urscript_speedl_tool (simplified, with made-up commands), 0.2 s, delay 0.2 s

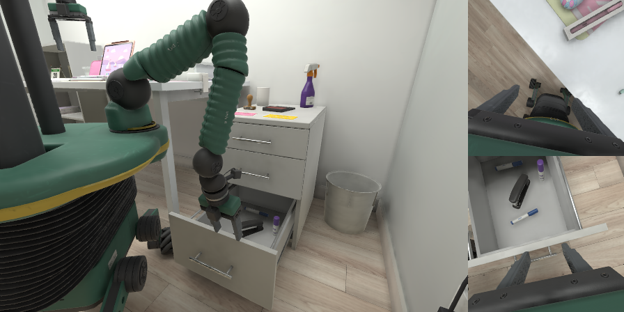R -20 435 522, 16 96 23, 86 -2 -51, 66. L -627 -123 932, 0 100 0, 99 0 12, 110. Base. Camera 747, 0 34 94, 100 0 0

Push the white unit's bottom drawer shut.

right: speedl(in_tool([-0.014, -0.051, 0.103, 0.05, -0.13, -0.03]), a=5)
right: rq_move(101)
left: speedl(in_tool([0.000, 0.000, 0.000, 0.00, 0.00, 0.00]), a=5)
left: rq_move(0)
set_base([0.000, 0.000, 0.00])
